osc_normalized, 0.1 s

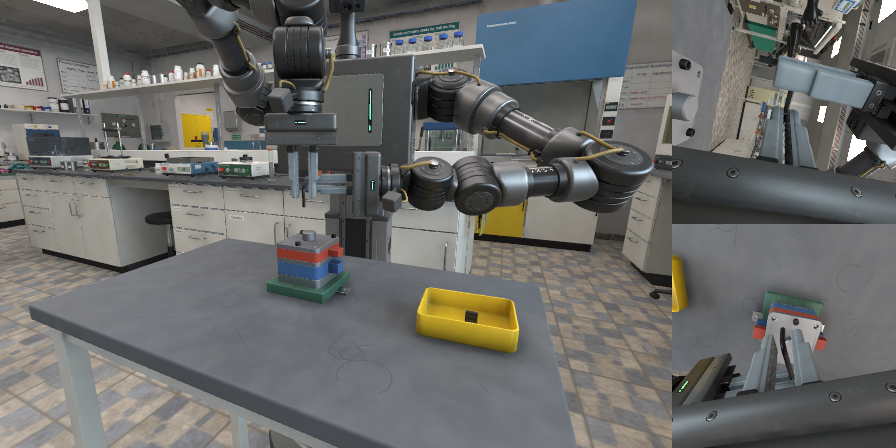R 465 29 193, 0 0 -100, 26 -97 0, 17. L 419 26 199, 26 -97 0, 0 0 100, 4. Camera 987 234 267, -94 -27 -23, -27 96 0

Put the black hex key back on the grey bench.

[0.000, 0.000, 0.000, 0.000, 0.000, 0.000, 0.60, 0.000, 0.000, 0.000, 0.000, 0.000, 0.000, 0.99]
